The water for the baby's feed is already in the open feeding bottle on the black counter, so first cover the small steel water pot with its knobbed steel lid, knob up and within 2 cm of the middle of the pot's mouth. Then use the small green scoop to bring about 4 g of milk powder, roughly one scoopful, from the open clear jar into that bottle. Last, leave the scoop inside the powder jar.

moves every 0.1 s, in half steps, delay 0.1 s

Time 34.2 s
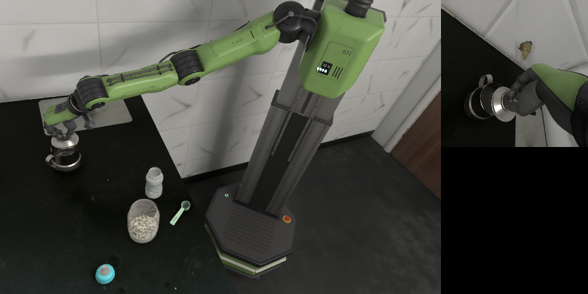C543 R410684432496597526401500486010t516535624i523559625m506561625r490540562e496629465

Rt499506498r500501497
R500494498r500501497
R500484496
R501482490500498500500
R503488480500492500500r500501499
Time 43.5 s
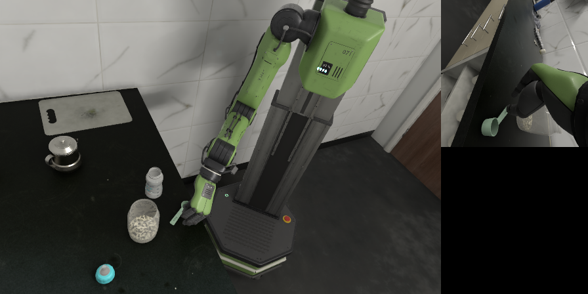C543 R511704382450587495511500401007t515531625i515562626m506544574r490540566e551672476

R500522500t500501500i500498500
R500522500t500505498i501494498m500500499r500500499
R500520500t500503500i500498500m500499500r500500501
R494516500t500504499i500496499m500500499r500500499
R486510501500504500500t501507498i501494498m500500497r500500498
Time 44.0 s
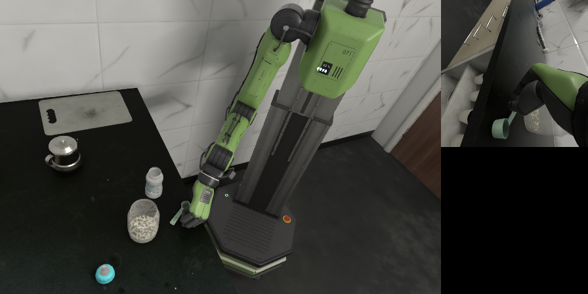C543 R511710382451587495511500401000t515537624i516556625m506543574r490540566e552673477

R476506504500506500500t500499500i500501500m500500501r500499500
R467506510500508500500i499503501r500500501
R461504519500512500500m500500502
R456506529500512500500t500503499i500498499m500500499r500501499
R461506539502512500500t501509497i502492497m500500497r500500497
